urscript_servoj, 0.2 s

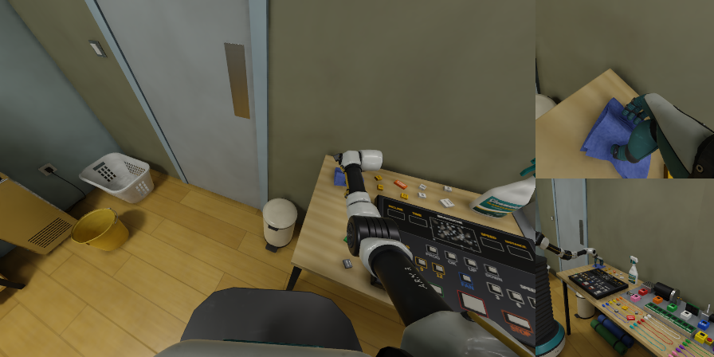R joints 47 8 44 1 -53 8, 674 -336 20, 1 0 -100, 98 -21 1, 57, tips 15 10 124, 21 82 125, 4 81 125, -12 78 122, -27 70 109. Torso joints 399. Base. Camera 77 1 649, 66 4 -75, 5 -100 0
servoj([0.8225, 0.1469, 0.7661, 0.0207, -0.9298, 0.1311])
rq_move(105)
set_thumb([0.015, 0.010, 0.124])
set_index([0.021, 0.082, 0.125])
set_middle([0.004, 0.081, 0.125])
set_ring([-0.012, 0.078, 0.122])
set_little([-0.027, 0.070, 0.109])
set_torso([0.399])
set_base([0.000, 0.000, 0.0000])

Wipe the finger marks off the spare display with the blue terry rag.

servoj([0.8218, 0.1472, 0.7571, 0.0217, -0.9282, 0.1302])
rq_move(131)
set_thumb([0.015, 0.016, 0.124])
set_index([0.021, 0.077, 0.125])
set_middle([0.004, 0.076, 0.125])
set_ring([-0.012, 0.073, 0.122])
set_little([-0.027, 0.065, 0.109])
